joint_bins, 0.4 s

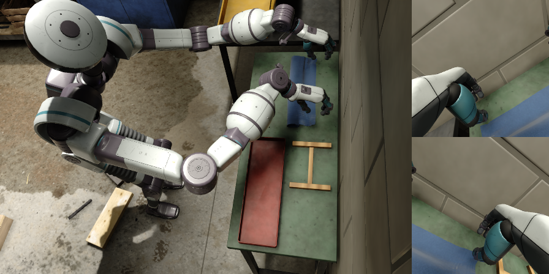R joints 108 14 -87 81 -147 74 -103, 900 116 901, 18 -1 -98, 98 -4 18, 38, tips 21 29 153, 30 88 154, 6 87 154. L joints 69 36 -16 87 35 -69 10, 911 396 900, 18 -1 -98, -98 3 -18, 34, tips 21 -31 153, 30 -85 155, 6 -85 155. Torso joints 409. Base. Camera 873 -739 2190, -26 46 -85, 96 17 -21

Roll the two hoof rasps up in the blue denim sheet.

127 126 130 140 144 144 130 104 129 124 128 128 131 128 128 131 128 118 134 129 151 132 102 140 90 128 131 128 128 125 128 128 125 128 128 128 128 128
